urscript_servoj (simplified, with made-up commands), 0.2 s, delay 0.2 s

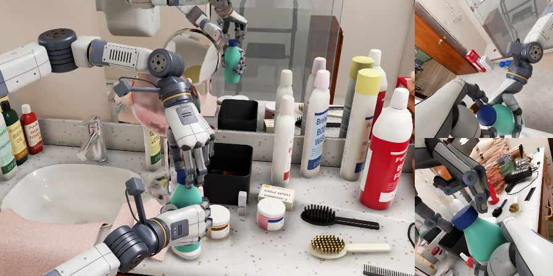R joints 51 -9 -71 54 -112 13 -127, 478 291 156, -20 91 -37, 98 22 0, 33, tips 16 25 122, 21 84 127, 4 63 125, -13 76 121, -27 81 109. L joints 106 68 -106 86 121 -59 -41, 484 269 251, 1 -4 -100, -61 79 -3, 47, tips 15 -16 124, 23 -77 125, 7 -77 125, -10 -40 66, -21 -39 60. Torso joints 628. Camera 634 -405 716, -13 86 -49, 99 15 0
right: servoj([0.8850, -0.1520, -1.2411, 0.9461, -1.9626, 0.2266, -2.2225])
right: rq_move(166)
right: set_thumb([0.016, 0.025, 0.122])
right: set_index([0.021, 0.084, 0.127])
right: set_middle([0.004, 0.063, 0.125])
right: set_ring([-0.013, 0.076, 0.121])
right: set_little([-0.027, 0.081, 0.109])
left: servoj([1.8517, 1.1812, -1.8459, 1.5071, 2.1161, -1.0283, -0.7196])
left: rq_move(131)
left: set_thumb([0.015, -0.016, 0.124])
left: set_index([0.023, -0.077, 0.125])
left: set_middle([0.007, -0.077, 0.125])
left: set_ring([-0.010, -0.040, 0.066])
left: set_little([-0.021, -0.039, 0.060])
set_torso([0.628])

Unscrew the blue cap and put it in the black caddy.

right: servoj([0.8858, -0.1516, -1.2398, 0.9474, -1.9676, 0.2297, -2.2188])
right: rq_move(206)
right: set_thumb([0.018, 0.055, 0.113])
right: set_index([0.021, 0.075, 0.129])
right: set_middle([0.005, 0.048, 0.118])
right: set_ring([-0.013, 0.075, 0.121])
right: set_little([-0.027, 0.076, 0.109])
left: servoj([1.8329, 1.1781, -1.8366, 1.4771, 2.1495, -1.0308, -0.7525])
left: rq_move(165)
left: set_thumb([0.015, -0.022, 0.124])
left: set_index([0.023, -0.070, 0.125])
left: set_middle([0.007, -0.070, 0.125])
left: set_ring([-0.010, -0.040, 0.067])
